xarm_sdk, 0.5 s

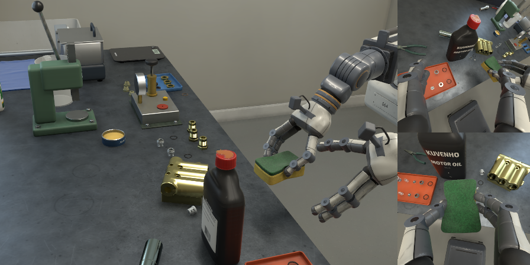R 591 53 143, 65 13 -75, 18 -98 -1, 46, tips 0 -36 146, 12 27 147, -12 28 147. L 609 242 222, 58 -55 -60, -45 -83 33, 126, tips 0 75 145, 12 -74 147, -12 -74 147. Camera 1051 845 673, -29 -84 -46, -95 31 3
right.set_servo_cartesian([591.2, 52.7, 142.5, -179.5, -41.8, 10.2])
right.set_gripper_position(312)
right.move_thumb(0.0, -36.3, 145.8)
right.move_index(11.5, 26.5, 146.7)
right.move_middle(-11.5, 27.7, 147.0)
left.set_servo_cartesian([608.7, 241.9, 222.5, 151.5, -47.0, -6.7])
left.set_gripper_position(850)
left.move_thumb(0.0, 75.2, 145.4)
left.move_index(11.5, -74.1, 146.5)
left.move_middle(-11.5, -74.1, 146.5)

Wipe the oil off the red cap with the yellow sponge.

right.set_servo_cartesian([615.1, 62.2, 243.9, -179.4, -43.4, 31.7])
right.set_gripper_position(216)
right.move_thumb(0.0, -32.8, 145.5)
right.move_index(11.5, 24.6, 146.3)
right.move_middle(-11.5, 24.8, 145.9)
left.set_servo_cartesian([608.9, 241.7, 222.4, 151.5, -47.0, -6.8])
